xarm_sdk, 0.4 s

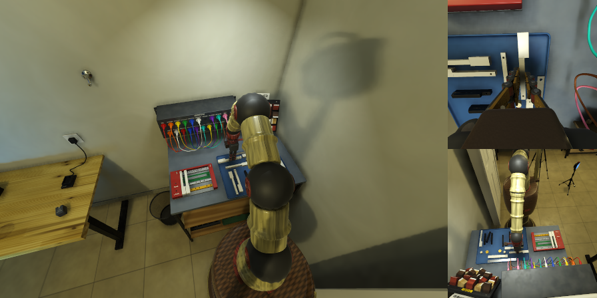R 587 -278 56, 0 0 -100, 95 -31 0, 12. Base. Camera 45 144 963, 54 -35 -77, -55 -84 0
arm.set_servo_cartesian([587.1, -278.0, 56.4, 179.8, -0.1, 72.2])
arm.set_gripper_position(78)
base.move(0.0, 0.0, 0.0)

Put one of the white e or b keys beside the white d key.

arm.set_servo_cartesian([591.7, -204.0, 92.6, 180.1, -0.2, 94.8])
arm.set_gripper_position(55)
